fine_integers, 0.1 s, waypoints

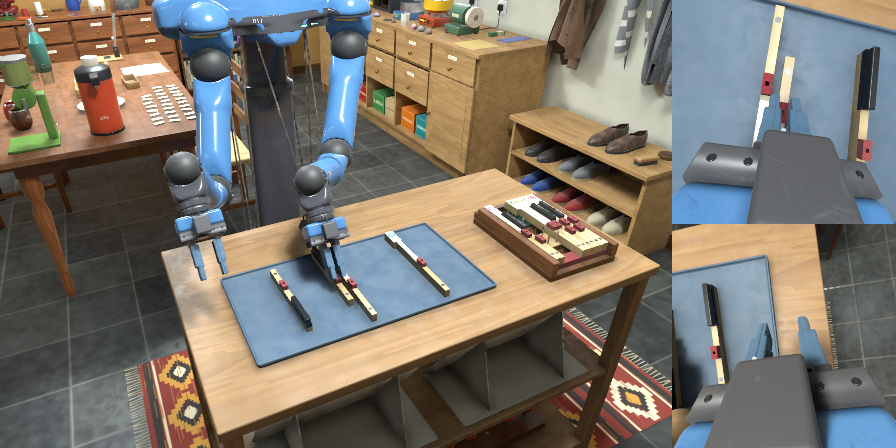R 653 -395 128, 61 1 -79, 2 -100 0, 34. L 676 -124 47, 62 -1 -78, -1 -100 1, 12. Base. Camera 1559 -524 775, -78 35 -52, 43 90 -2
65288,-39464,12790,-29641,-274,-10117,3444,67591,-12445,4687,29583,-108,10293,1213,0,0,0

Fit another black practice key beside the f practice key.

65235,-39482,12820,-29701,-408,-10181,3444,67585,-12443,6840,29656,-206,10115,0,1,22,2
